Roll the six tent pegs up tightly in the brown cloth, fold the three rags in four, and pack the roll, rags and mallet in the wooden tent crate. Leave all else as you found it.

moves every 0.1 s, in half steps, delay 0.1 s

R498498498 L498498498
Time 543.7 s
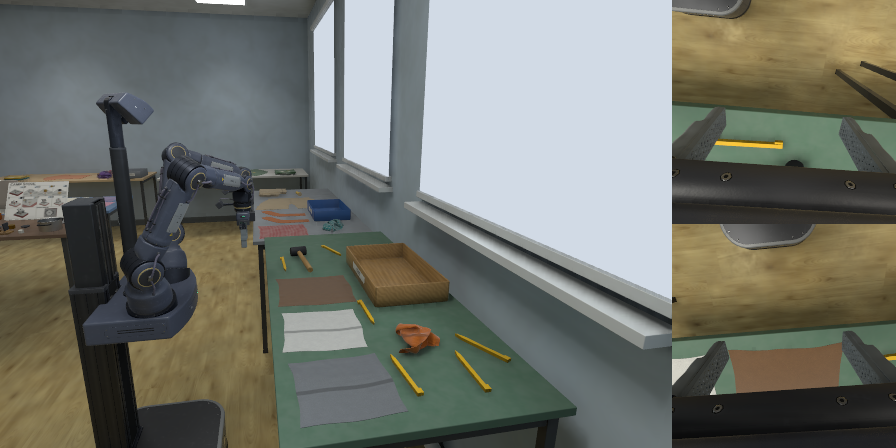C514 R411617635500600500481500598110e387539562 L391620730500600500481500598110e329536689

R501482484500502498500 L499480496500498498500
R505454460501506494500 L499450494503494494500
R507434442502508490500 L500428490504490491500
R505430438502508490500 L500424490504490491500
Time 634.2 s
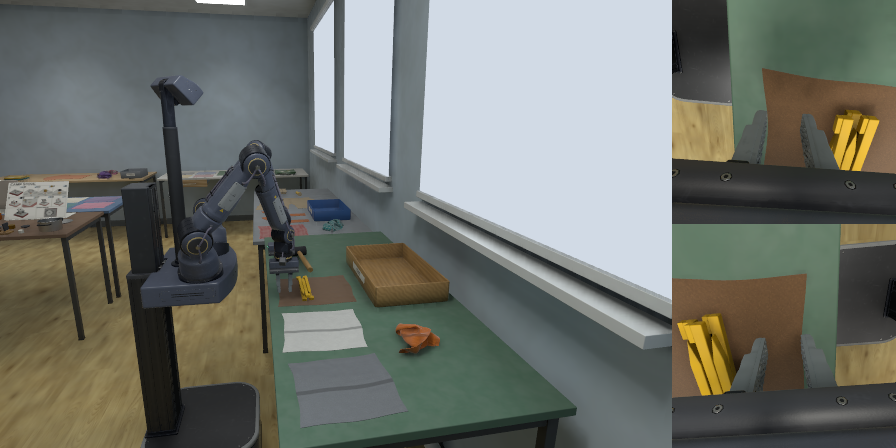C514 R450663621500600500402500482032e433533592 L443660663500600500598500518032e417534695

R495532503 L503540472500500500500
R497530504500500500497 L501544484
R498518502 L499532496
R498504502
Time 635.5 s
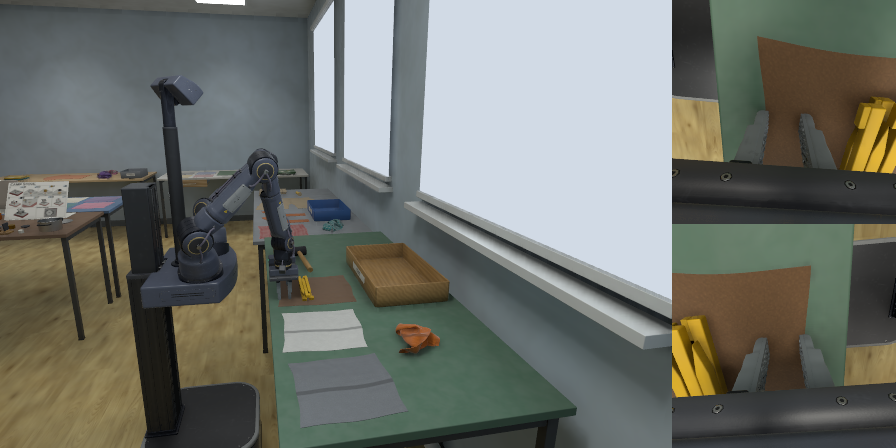C514 R450671622500600500402500482029e438538599 L444670656500600500598500518029e424541685

hold
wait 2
R498502500500500500496 L498504502500500500496
hold
hold
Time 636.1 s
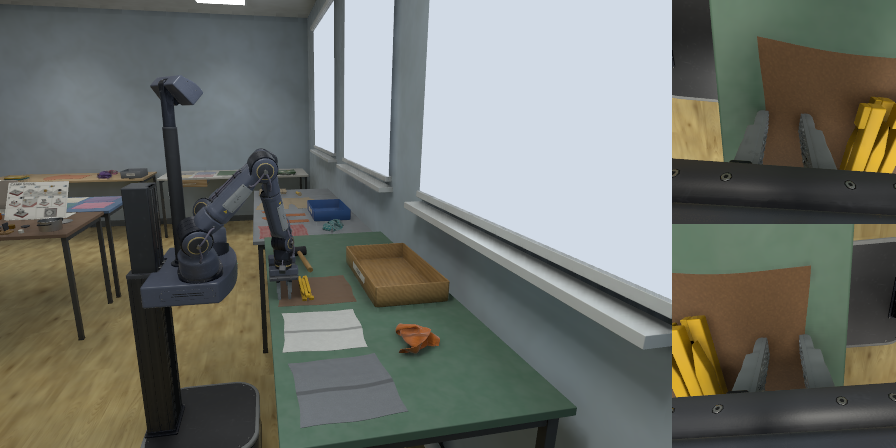C514 R450671622500600500402500482029e438538599 L444670656500600500598500518029e424542685

hold
hold
R500504500
R500504500500500500495 L500504500500500500495
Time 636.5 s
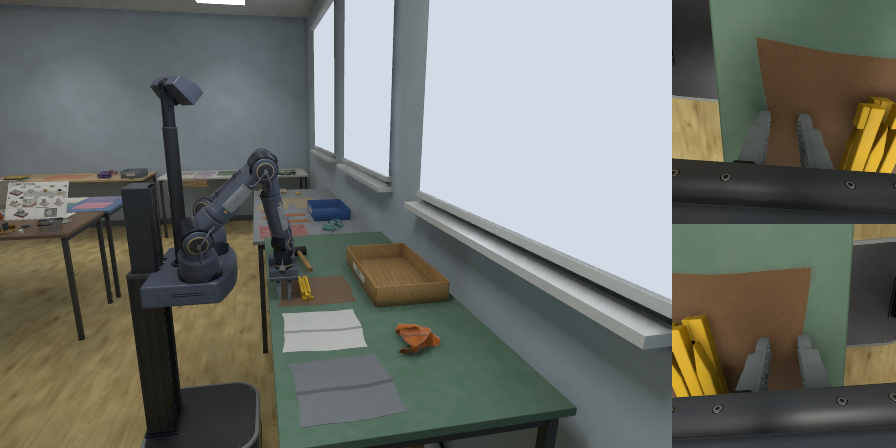C514 R450671622500600500402500482025e438538599 L444670657500600500598500518025e424542685

R502502500 L502504500
R502502500500500498495 L502504502500500500495
R504504501 L502502502
R502504500500500500495 L502504502500500500494
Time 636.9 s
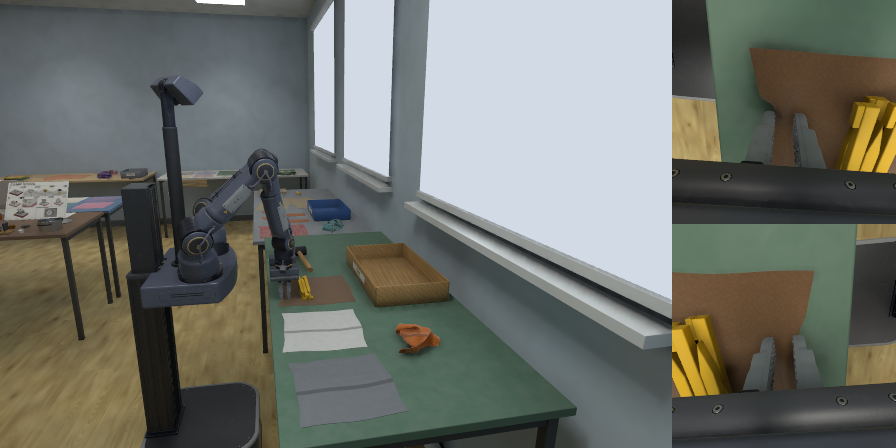C514 R451671622500600500402500482017e438538599 L444670657500600500598500518017e424542686

R504502501 L502504502
R504502501500500500496 L502504502500500500497
R504504501 L503504505
R504504501500500498496 L501504504502500500497
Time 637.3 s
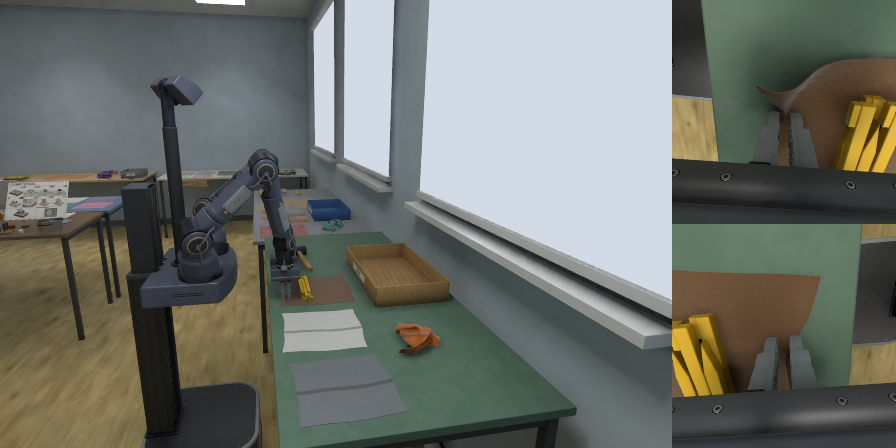C514 R451670623500600501402500481011e439539598 L445670656500600499598500518009e425542686

R504502499 L503504505
R504502499
R504504499498502500500 L502504502
R504504499 L502504502
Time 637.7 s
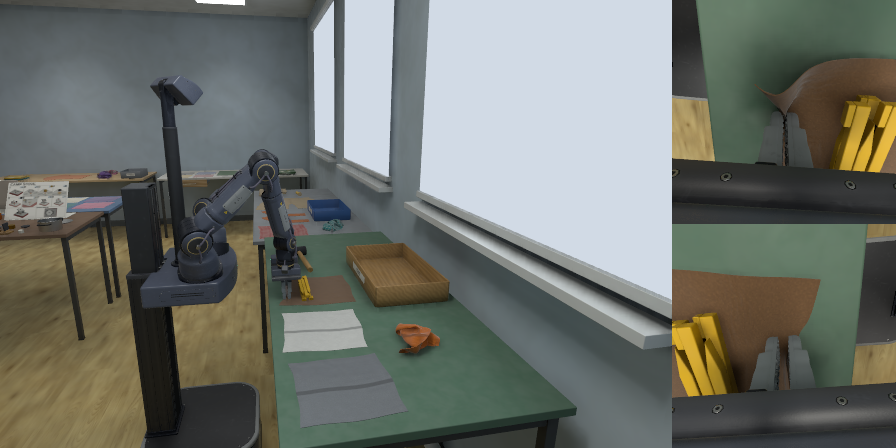C514 R452671623500600501402500481009e439539598 L446670657500600500598500518002e425542686

R504502499 L503504505
R504502499
R502504498
hold
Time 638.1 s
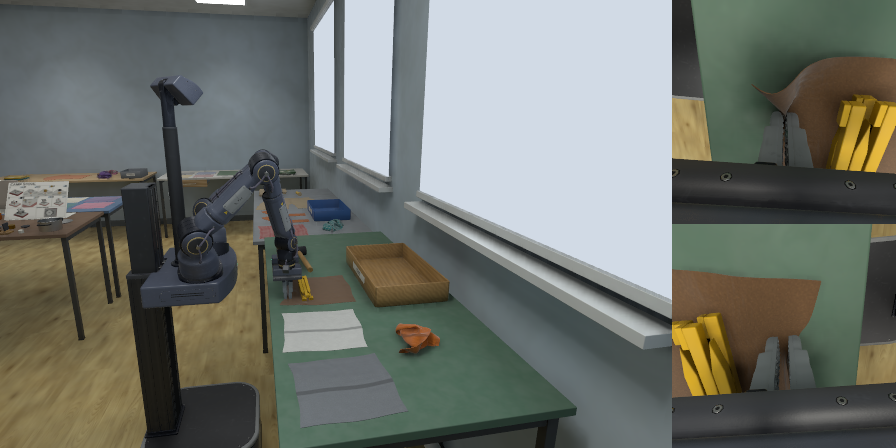C514 R453671623500600500402500482009e439539598 L447670657500600500598500518002e425543687

hold
hold
hold
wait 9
R500498498500500502500 L499500504500500502500
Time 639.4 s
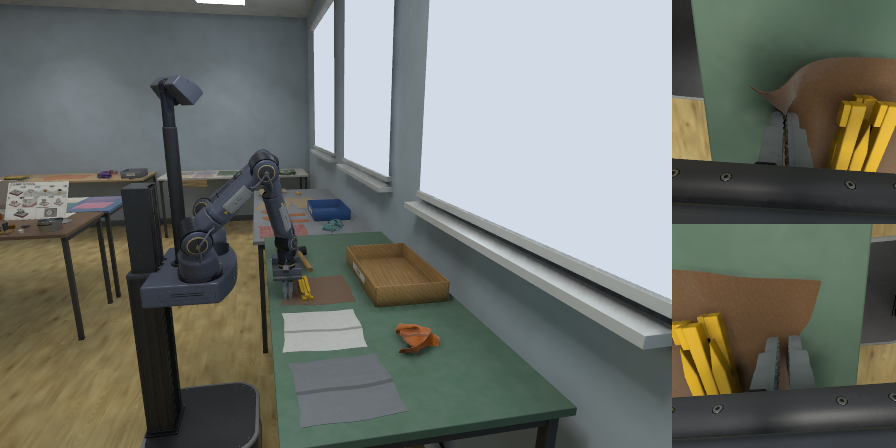C514 R453671623500600500402500482009e439539598 L447670657500600500598500518002e425543687

R500492498499498504500 L499494504499500504500
R500488498499498504500 L499488504
R500486498497500504500 L500484502501500504500
R500486498497500506500 L500484502501500506500
